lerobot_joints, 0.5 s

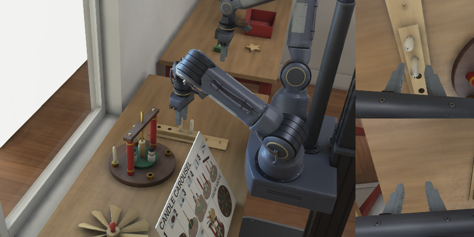R joints -1 5 -19 109 -20 62 -8, 362 -359 1011, 0 0 -100, 1 100 0, 36. L joints -15 65 29 83 -51 60 52, 460 -79 847, 0 0 -100, 27 96 -1, 34. Torso joints 516. Base. Camera 98 1337 1873, 21 -79 -57, -96 -29 4
{"right_j1.pos": -0.9, "right_j2.pos": 4.8, "right_j3.pos": -18.7, "right_j4.pos": 109.0, "right_j5.pos": -19.8, "right_j6.pos": 61.6, "right_j7.pos": -8.4, "right_grip.pos": 33, "left_j1.pos": -15.4, "left_j2.pos": 65.4, "left_j3.pos": 28.5, "left_j4.pos": 83.1, "left_j5.pos": -51.4, "left_j6.pos": 59.9, "left_j7.pos": 52.1, "left_grip.pos": 31, "t1.pos": 515.6, "forward.pos": 0.0, "left.pos": 0.0, "turn_left.pos": 0.0}

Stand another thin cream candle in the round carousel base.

{"right_j1.pos": -0.9, "right_j2.pos": 4.8, "right_j3.pos": -18.7, "right_j4.pos": 109.0, "right_j5.pos": -19.8, "right_j6.pos": 61.6, "right_j7.pos": -8.4, "right_grip.pos": 33, "left_j1.pos": -15.5, "left_j2.pos": 66.5, "left_j3.pos": 27.7, "left_j4.pos": 83.0, "left_j5.pos": -51.9, "left_j6.pos": 58.8, "left_j7.pos": 52.4, "left_grip.pos": 8, "t1.pos": 515.7, "forward.pos": 0.0, "left.pos": -0.1, "turn_left.pos": 0.0}
